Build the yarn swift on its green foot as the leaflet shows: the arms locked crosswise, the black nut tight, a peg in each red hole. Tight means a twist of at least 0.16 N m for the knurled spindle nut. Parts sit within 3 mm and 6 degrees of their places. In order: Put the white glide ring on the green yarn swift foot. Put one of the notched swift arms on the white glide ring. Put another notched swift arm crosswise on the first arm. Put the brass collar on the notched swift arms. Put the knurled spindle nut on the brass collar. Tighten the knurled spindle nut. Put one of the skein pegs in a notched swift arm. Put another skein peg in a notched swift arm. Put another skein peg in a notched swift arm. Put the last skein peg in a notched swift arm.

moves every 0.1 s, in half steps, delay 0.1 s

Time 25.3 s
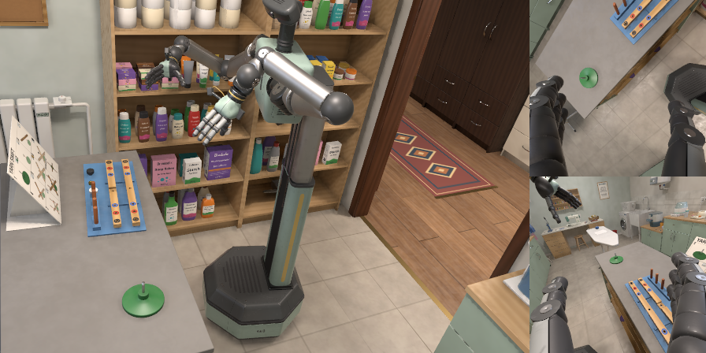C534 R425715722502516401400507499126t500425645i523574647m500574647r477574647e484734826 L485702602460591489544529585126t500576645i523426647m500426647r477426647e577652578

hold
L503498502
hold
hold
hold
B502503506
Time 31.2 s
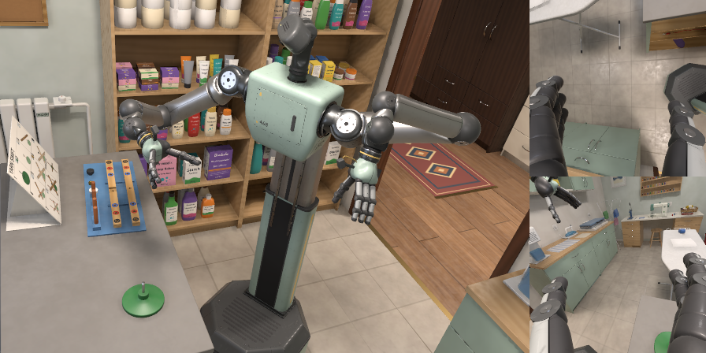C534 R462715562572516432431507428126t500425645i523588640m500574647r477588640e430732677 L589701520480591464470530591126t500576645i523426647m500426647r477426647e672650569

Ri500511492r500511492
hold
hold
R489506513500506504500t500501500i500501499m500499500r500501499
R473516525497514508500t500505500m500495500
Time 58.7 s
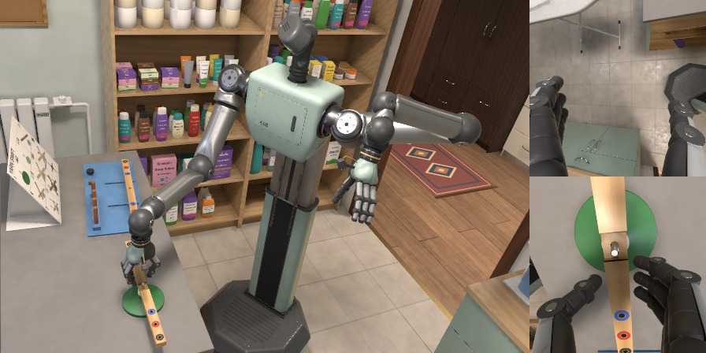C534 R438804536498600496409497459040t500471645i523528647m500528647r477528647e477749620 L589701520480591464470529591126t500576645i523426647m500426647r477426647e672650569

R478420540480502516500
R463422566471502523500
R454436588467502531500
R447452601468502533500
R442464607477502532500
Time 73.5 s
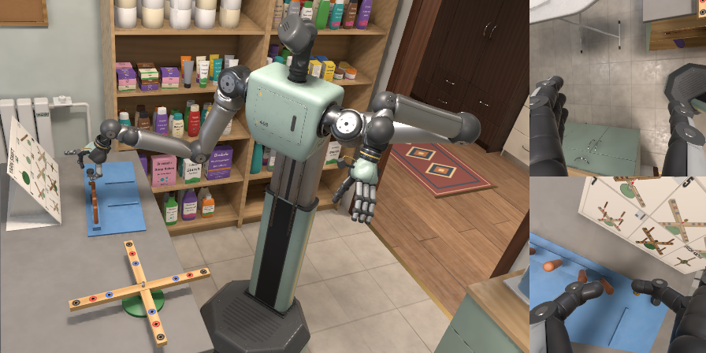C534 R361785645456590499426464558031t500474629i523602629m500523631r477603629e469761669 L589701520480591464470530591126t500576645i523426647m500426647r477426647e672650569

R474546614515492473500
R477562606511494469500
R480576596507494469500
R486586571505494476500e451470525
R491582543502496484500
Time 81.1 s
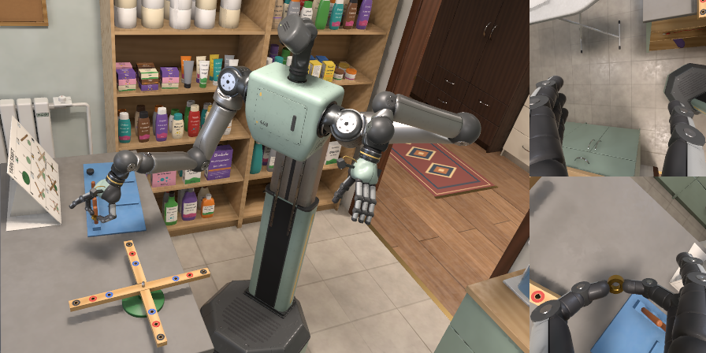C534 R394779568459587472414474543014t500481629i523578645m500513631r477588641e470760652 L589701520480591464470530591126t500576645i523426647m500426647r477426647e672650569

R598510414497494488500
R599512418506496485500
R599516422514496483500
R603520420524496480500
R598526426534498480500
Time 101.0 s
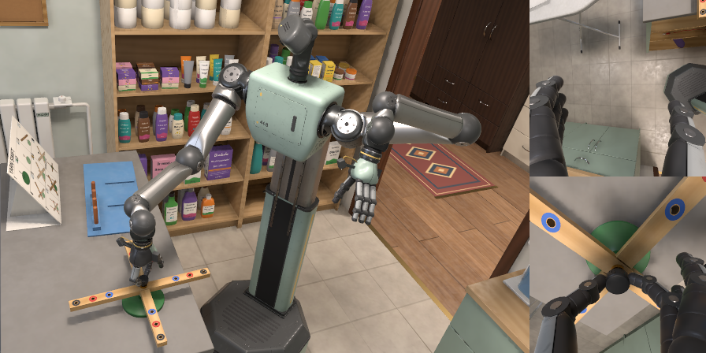C534 R442799527500600500550500587024t500478644i523578645m500519646r477579645e468735608 L589701520480591464470529591126t500576645i523426647m500426647r477426647e672650569

R504502502500612500500
R504504502500612500500
R504502502502608500500
R504502500502612500500
R502502500500610500500
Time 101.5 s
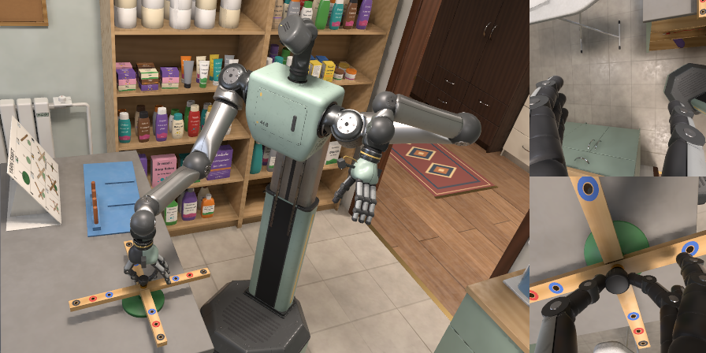C534 R443799527500600500599500512024t500477644i523578645m500519646r477579645e473740610 L590701520480591464470530591126t500576645i523426647m500426647r477426647e672650569

R502502500500608502500
R502502500500610500500
R502502498500610500500
R500502498502612500500
R500502498502610500500
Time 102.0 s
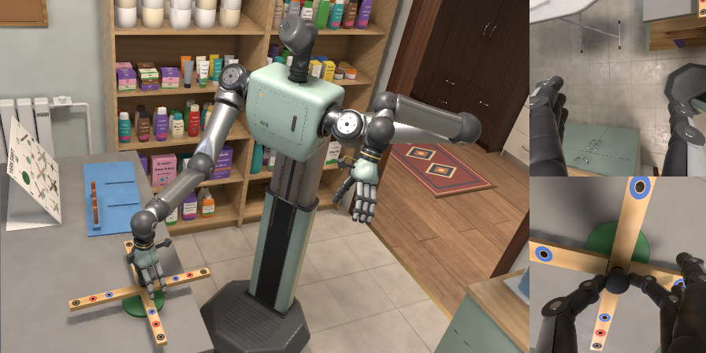C534 R443799526500600500562500422024t500477644i523578645m500519646r477579645e476741611 L590701520480591464470530591126t500576645i523426647m500426647r477426647e672650569

R500502498500610500500e510484481
R500502500500610502500
R500502500502608502500
R498502500502610500500
R498502500500610500500
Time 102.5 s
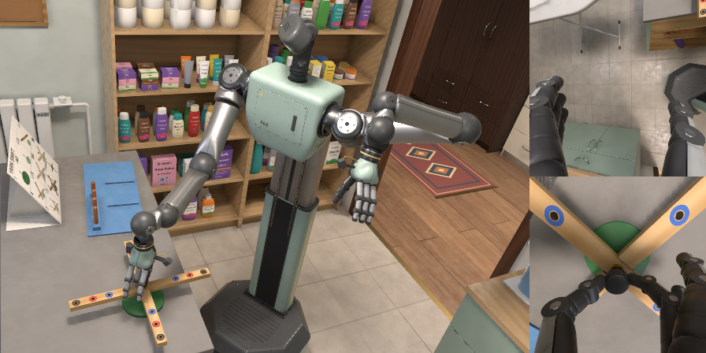C534 R443799525500600500465500406024t500477644i523578645m500519646r477579645e478738606 L590701520480591464470530591126t500576645i523426647m500426647r477426647e672650569

R500500502500608500500
R500500502502612500500
R500502502502612500500
R500502502500610500500
R502500504500608500500
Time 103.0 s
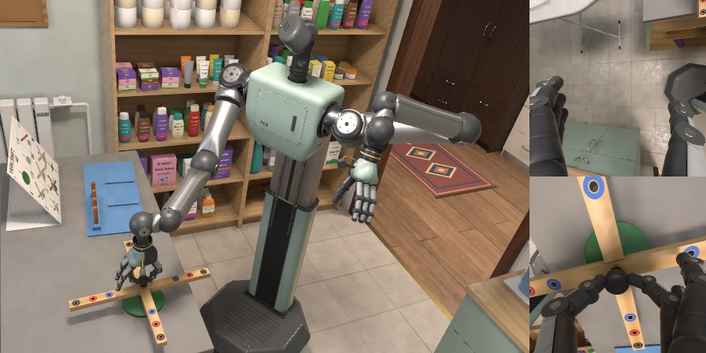C534 R442799525500600500402500482024t500477644i523578645m500519646r477579645e481730599 L589701520480591464470530591126t500576645i523426647m500426647r477426647e672650569

R502500504502610498500
R502502502502610498500
R504500504500608500500
R506500505500608500500
R506500503500610500500
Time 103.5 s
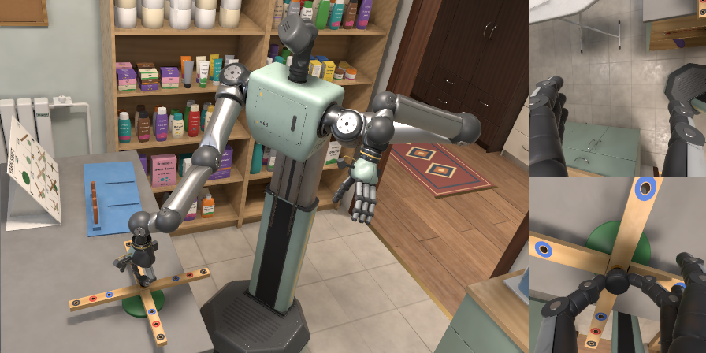C534 R441799526500600500433500574024t500477644i523578645m500519646r477579645e482721593 L589701520480591464470530591126t500576645i523426647m500426647r477426647e672650569

R506500503502608498500e499486492
R506500503500610498500e500498498
R508500503500610500500e502504502
R508500501500602500500e502504502
R506500501500564498500e500502502
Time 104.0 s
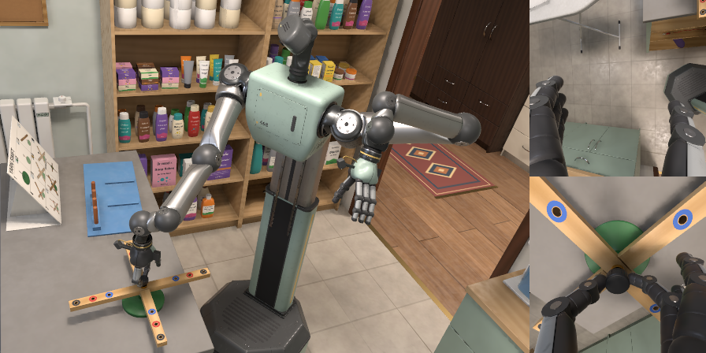C534 R442799527499600500538500593024t500478644i523578645m500519646r477579645e482719592 L589701520480591464470530591126t500576645i523426647m500426647r477426647e672650569

hold
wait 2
Rt500510497m500484494
R506498499t500499500m500499500
Rm500500501
R506498501t500499500m500499500
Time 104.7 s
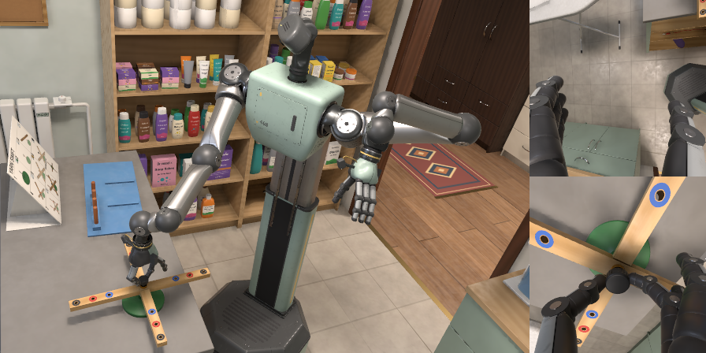C534 R442799526500600500555500584026t500477644i523578645m500521646r477579645e482720592 L589701520480591464470530591126t500576645i523426647m500426647r477426647e672650569

Rt500499500m500499500
R502498502498494500500t500499500m500500499
R500498502498458500500t500495500i500502499m500504499r500502499
R498498504500418500500t500494500i500512494m500506499r500512494
R496498504500400500500t500496501i500514492m500506500r500517490
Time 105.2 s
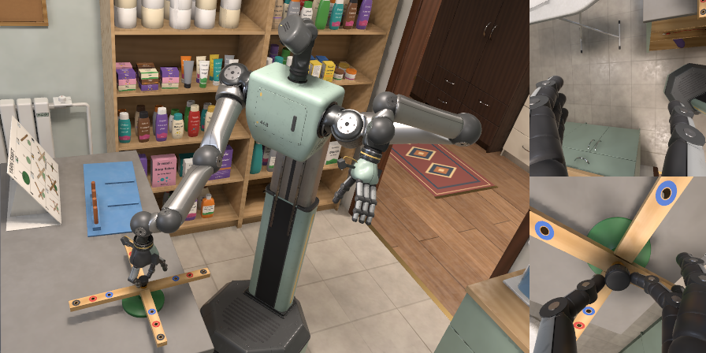C534 R443799526500600500543500590031t500474644i523578645m500524646r477579644e483721593 L590701520480591464470530591126t500576645i523426647m500426647r477426647e672650569

R498498502498396500500i500514492m500503500r500516490
R500498502498396500500i500513491r500512491e496532520
R500498502498394500500i500510492r500508494
R500498502498398500500i500507494r500505496
R500496502498396498500
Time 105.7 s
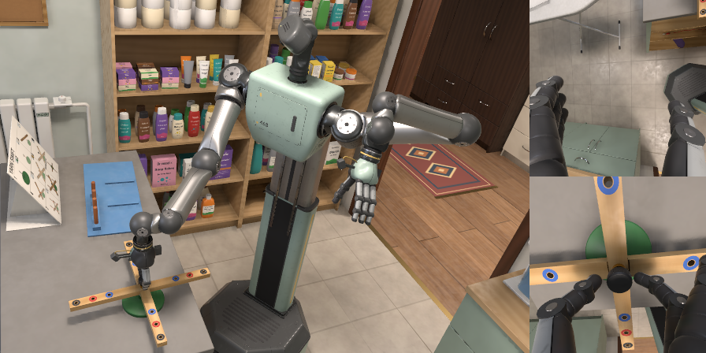C534 R442799525500600500442500581040t500470645i523599632m500528646r477601631e481729598 L589701520480591464470529591126t500576645i523426647m500426647r477426647e672650569

R500498502500396498500r500501499
R502498500498400500500
R502500502498398500500
R502498504498396500500r500502498
R502496504498398498500
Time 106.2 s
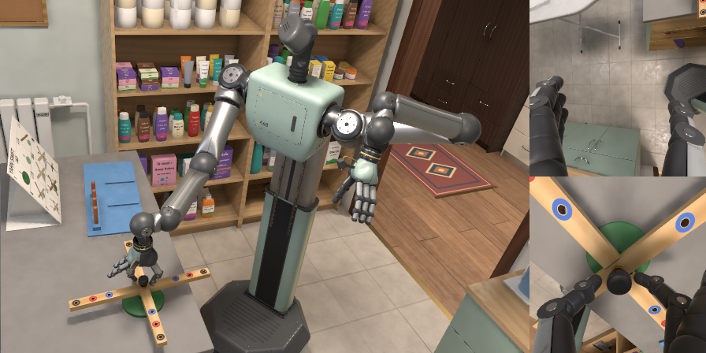C534 R443799525500600501400500506040t500470645i523602629m500528646r477601631e479735604 L589701520480591464470529591126t500576645i523426647m500426647r477426647e672650569

R504498504498398498500
R502498502498398500500
R502500504498398500500
R502498504498398498500
R502498504500398498500
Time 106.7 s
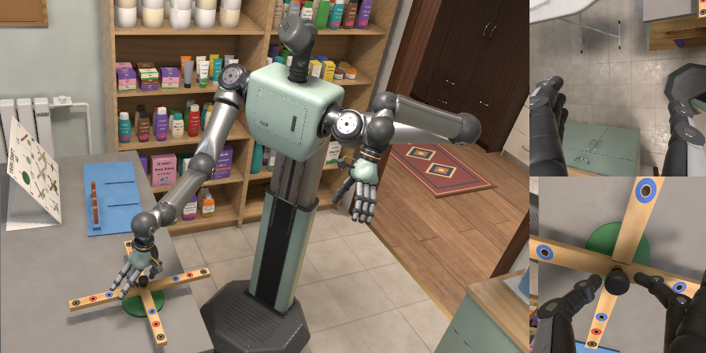C534 R444799525499600500440500420040t500470645i523602629m500528646r477601631e477740609 L589701520480591464470529591126t500576645i523426647m500426647r477426647e672650569

R502498504498396500500
R499498506498396500500
R499500506500400498500
R499498506500398498500
R499498506498398500500
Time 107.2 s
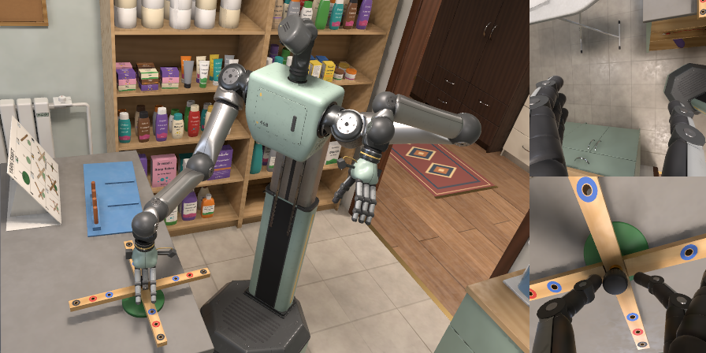C534 R444799525500600500533501406040t500470645i523602629m500528646r477601631e475741610 L589701520480591464470529591126t500576645i523426647m500426647r477426647e672650569

R499498506498398500500
R498498504500396498500
R498498504500398498500
R498496504500396500500
R497498506500398500500
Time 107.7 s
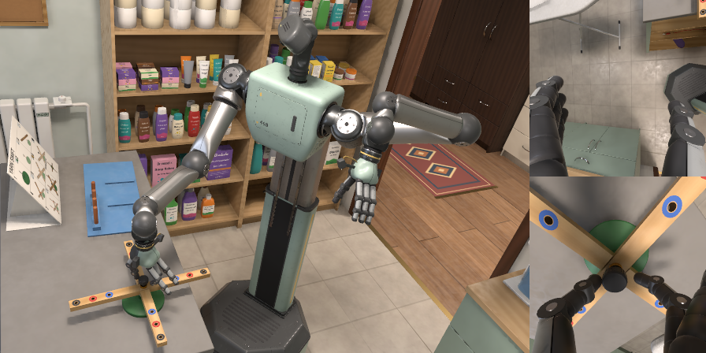C534 R444799526500600500597500475040t500470645i523602629m500528646r477601631e471737609 L589701520480591464470530591126t500576645i523426647m500426647r477426647e672650569

R497498506500396498500
R498498504498398498500
R496496504498398500500
R498496504500404500500
R498496504500440498500
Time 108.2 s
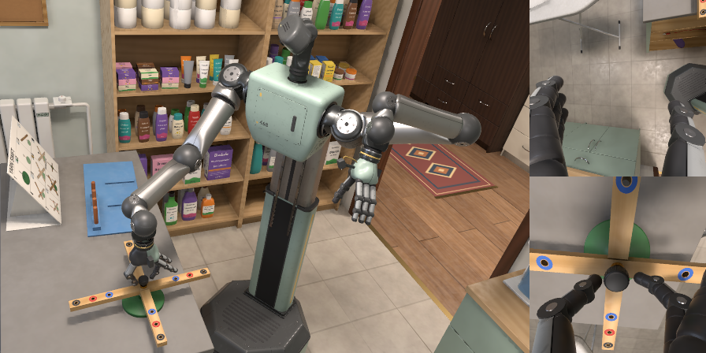C534 R443799526499600500575501566040t500470645i523602629m500528646r477601631e464729605 L589701520480591464470530591126t500576645i523426647m500426647r477426647e672650569

R500498504
hold
hold
hold
hold
hold
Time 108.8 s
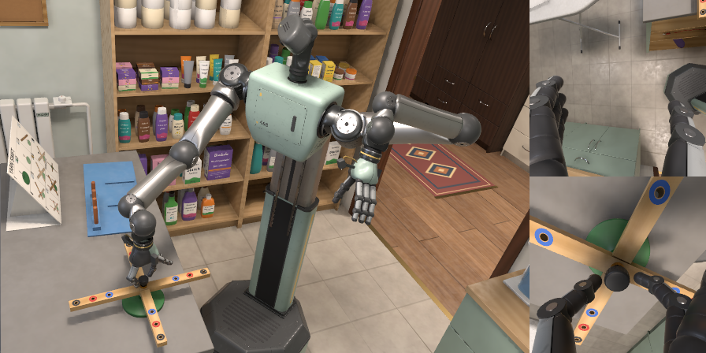C534 R443799526500600500555500584040t500470645i523602629m500528646r477601631e461726604 L589701520480591464470530591126t500576645i523426647m500426647r477426647e672650569

R502498502
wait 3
R497496506t500504500m500497501r500502498
R495496508t500505500m500496501
Rt500505500m500496500
Rt500505500m500494500r500502498
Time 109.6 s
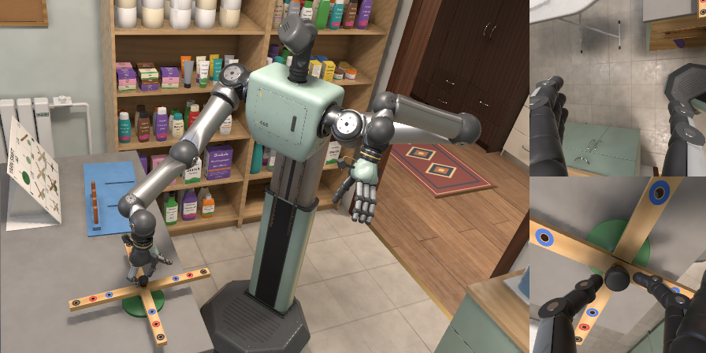C534 R442799527500600500555500583036t500473645i523602629m500526647r477601631e461726604 L589701520480591464470530591126t500576645i523426647m500426647r477426647e672650569

Rt500505500m500494500
Rt500501500m500495500
Rt500501499m500498499
Rt500509497i500498502m500487495r500501499
Rt500517494i500494505m500476490r500498502
R500498504500506500500t500523491m500469485r500495504
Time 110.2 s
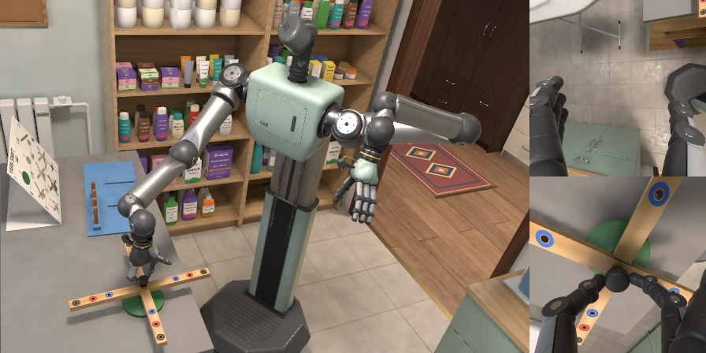C534 R442799527500600500555500583026t500477645i523602630m500520646r477600632e461726604 L589701520480591464470530591126t500576645i523426647m500426647r477426647e672650569

R502498504500542500500i500494505m500470486r500493505
R502498502500582500500i500494505r500493505e521528510
R502498502500602500500i500493505r500493505
R502498504500606500500i500493505m500469486r500493504
R502498502500606502500r500494504
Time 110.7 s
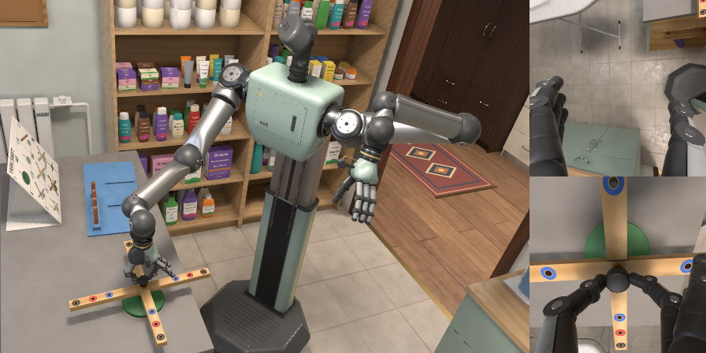C534 R442799527500600500593500538024t500478645i523591638m500520646r477590639e465731606 L589701520480591464470530591126t500576645i523426647m500426647r477426647e672650569

R502498502502606502500i500496503r500495503
R500498502500602500500r500495502
R500498502500602500500i500499500r500497501
R500498502500604502500i500501499r500497501
R498498502500604502500r500496502
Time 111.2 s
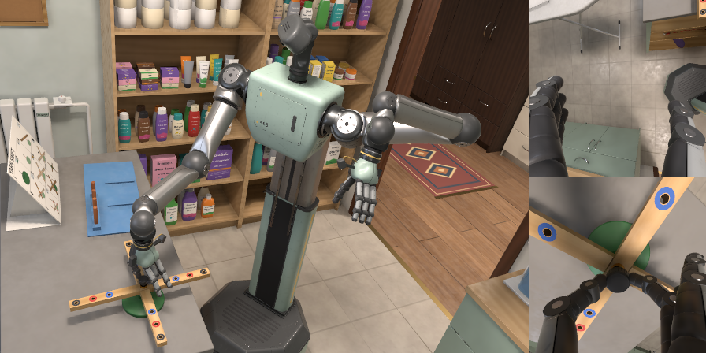C534 R443799526500600500582500443024t500478645i523586642m500520646r477582643e472738609 L589701520480591464470529591126t500576645i523426647m500426647r477426647e672650569

R498498502500604500500
R498498502500604500500
R498498502502602500500
R498498502502604502500
R496498504500602502500
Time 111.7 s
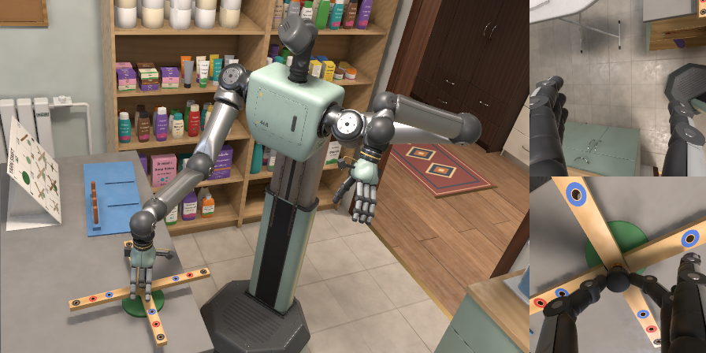C534 R443799526501600500499501400024t500478645i523584643m500520646r477579645e476741610 L590701520480591464470529591126t500576645i523426647m500426647r477426647e672650569

R498498504500604502500
R496498504502604500500
R496498504502604500500
R497498506500604500500
R497498506500604500500
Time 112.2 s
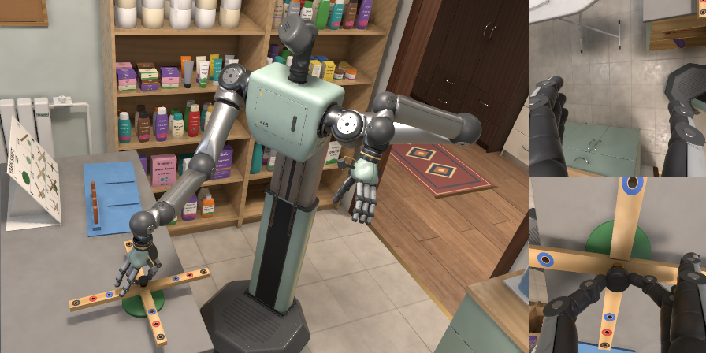C534 R443799526500600500411500454024t500478645i523584643m500520646r477578645e478740609 L590701520480591464470529591126t500576645i523426647m500426647r477426647e672650569

R497498506502604500500
R497498506502604500500
R497498506502602500500
R499498506502602500500
R499500506502602500500
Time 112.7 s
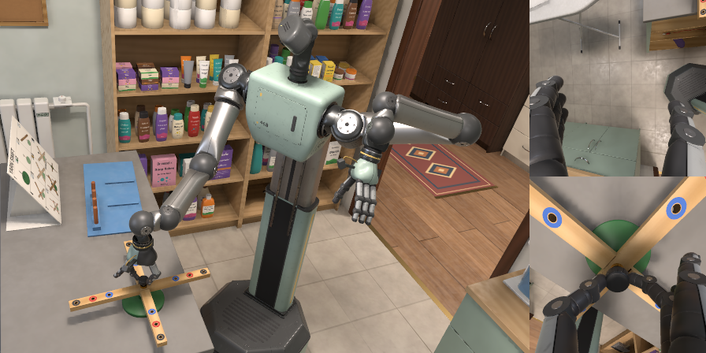C534 R442799526500600500408500540024t500478645i523584643m500520646r477578645e479736604 L589701520480591464470530591126t500576645i523426647m500426647r477426647e672650569

R499498508500602500500
R501498508500602500500
R501500506502602500500
R501498506502602500500
R504498504502602500500
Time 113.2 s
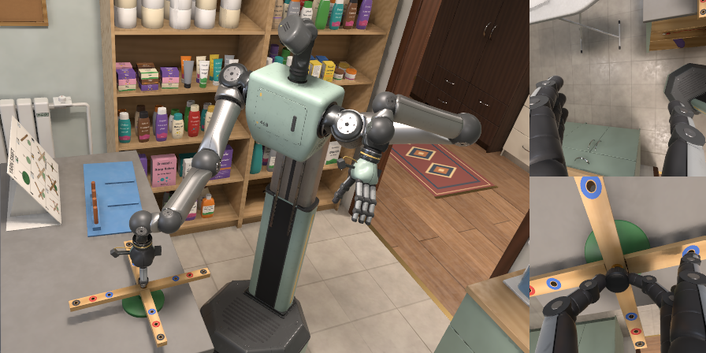C534 R442799526500600500482500598024t500478645i523584643m500519646r477578645e482727597 L589701520480591464470530591126t500576645i523426647m500426647r477426647e672650569

R504500504500604500500
R504498504500596500500
R502498504500560500500
hold
hold
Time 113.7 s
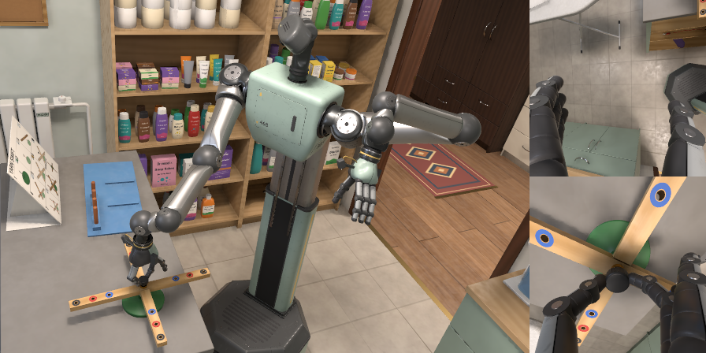C534 R442799527499600500555500583024t500478645i523584643m500519646r477578645e483720592 L589701520480591464470530591126t500576645i523426647m500426647r477426647e672650569

hold
Rt500511496i500502499m500484494
R502496502500500498500t500501500i500501500m500499500
Rt500499500m500501500
hold
Rt500499500i500499500
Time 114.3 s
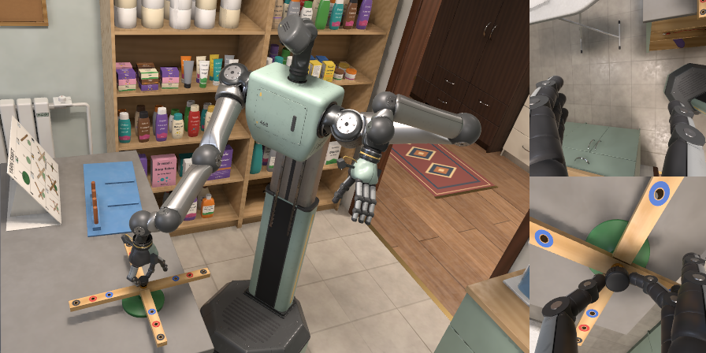C534 R442799526500600500555500583028t500476645i523585643m500522647r477578645e482720592 L589701520480591464470530591126t500576645i523426647m500426647r477426647e672650569

R500498504500492500500i500501500m500501500r500502499
R498498504500456500500t500495500i500503498m500505500r500506497
R498498504498418500500t500493500i500511493m500507500r500514492e499524514
R498498504498400500500t500495500i500511492r500515491
R497498506498398500500t500498500i500512491m500503500r500513491
